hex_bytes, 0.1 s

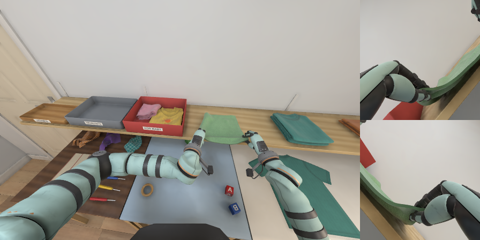R 298 418 368, -5 58 82, -11 -81 57, 0, tips 12 31 105, 17 42 105, 4 41 106. L 95 412 374, 20 66 73, -25 75 -61, 0, tips 13 -31 106, 19 -43 106, 7 -41 107. Base. Head 0 40. Camera 793, 0 65 76, 100 0 0

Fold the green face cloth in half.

7F28557B68747E37F7FFF8008008008008008008008008007F57CF7C87D37BE7D9FFF800800800800800800800800800800800800800800
